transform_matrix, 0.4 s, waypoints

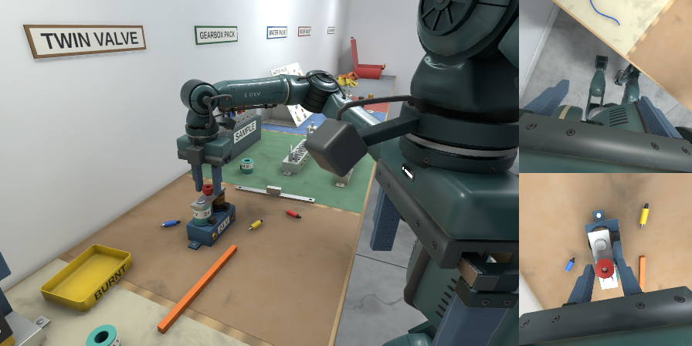R 510 -271 120, -1 -1 -100, -94 35 0, 36. L 256 133 258, 0 0 -100, 0 -100 0, 110. Base. Camera 377 313 453, 2 -89 -45, -100 -3 0
right matrix: -0.349 -0.937 -0.008 0.510 -0.937 0.349 -0.006 -0.271 0.009 0.005 -1.000 0.120; gripper: 0.036
left matrix: 1.000 0.002 0.002 0.256 0.002 -1.000 -0.002 0.133 0.002 0.002 -1.000 0.258; gripper: 0.110
base: 0.000 0.000 0.000

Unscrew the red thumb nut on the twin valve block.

right matrix: -0.664 -0.747 -0.001 0.510 -0.747 0.664 -0.010 -0.271 0.008 -0.006 -1.000 0.121; gripper: 0.017
